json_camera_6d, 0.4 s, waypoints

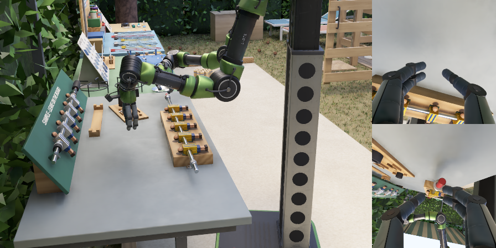R -102 -172 2219, 10 80 -59, 92 16 37, 34, tips 0 -26 146, 12 25 147, -12 25 147. L -211 -1 1715, 3 94 34, -39 -30 87, 31, tips 0 25 145, 12 -24 147, -12 -23 147. Base. Camera 1514, -3 -94 -35
{"right": {"position": [-0.102, -0.172, 2.219], "rotation": [-0.386, 0.578, 0.719, 0.917, 0.156, 0.367], "gripper": 0.034, "thumb": [0.000, -0.026, 0.146], "index": [0.012, 0.025, 0.147], "middle": [-0.012, 0.025, 0.147]}, "left": {"position": [-0.211, -0.001, 1.715], "rotation": [-0.922, 0.158, -0.353, -0.385, -0.304, 0.871], "gripper": 0.031, "thumb": [0.000, 0.025, 0.145], "index": [0.012, -0.024, 0.147], "middle": [-0.012, -0.023, 0.147]}, "base": [0.000, 0.000, 0.000]}

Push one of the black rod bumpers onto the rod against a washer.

{"right": {"position": [-0.166, -0.194, 2.194], "rotation": [-0.782, 0.042, 0.621, 0.574, 0.435, 0.694], "gripper": 0.034, "thumb": [0.000, -0.026, 0.146], "index": [0.012, 0.024, 0.146], "middle": [-0.012, 0.025, 0.147]}, "left": {"position": [-0.211, 0.000, 1.714], "rotation": [-0.922, 0.158, -0.353, -0.385, -0.304, 0.871], "gripper": 0.031, "thumb": [0.000, 0.024, 0.145], "index": [0.012, -0.023, 0.146], "middle": [-0.012, -0.024, 0.147]}, "base": [0.000, 0.000, 0.000]}
